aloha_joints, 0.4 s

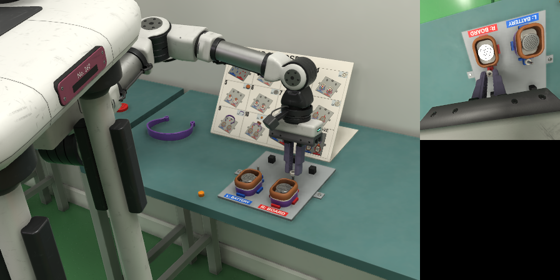R joints 3 102 97 104 70 81 -85, 494 -395 799, -16 6 -98, 32 95 0, 14. Torso joints 525. Base. Camera -642 -601 1546, 82 29 -49, 27 -96 -10
[0.057, 1.777, 1.699, 1.810, 1.222, 1.414, -1.482, 0.12, 0.525, 0.000, 0.000, 0.000]

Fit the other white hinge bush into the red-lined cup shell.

[0.056, 1.773, 1.704, 1.810, 1.226, 1.411, -1.479, 0.10, 0.525, 0.000, 0.000, 0.000]
